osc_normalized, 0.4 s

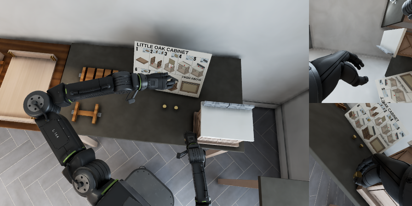R 476 55 937, 7 -1 -100, 69 72 4, 14, tips 13 25 104, 20 52 105, 5 53 105, -8 33 50, -18 33 45. L 519 270 1313, 71 0 -71, -36 86 -35, 28, tips 13 -19 104, 20 -59 105, 5 -60 106, -8 -34 55, -18 -33 50. Base. Camera 208 68 2087, 25 22 -94, 67 -75 1

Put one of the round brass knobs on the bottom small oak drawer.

[-0.098, -0.119, 0.150, -0.085, -0.316, 0.263, 0.99, 0.000, 0.009, -0.003, 0.000, 0.000, 0.000, 0.001, -0.008, -0.002, 0.000, 0.006, -0.006, -0.001, 0.001, -0.007, 0.000, 0.000, 0.000, 0.000, 0.000, 0.000, 0.31, 0.000, 0.000, 0.000, 0.000, 0.000, 0.000, 0.000, 0.000, 0.000, 0.000, 0.000, 0.000, 0.000, 0.000, 0.000, 0.000, 0.000, 0.000]
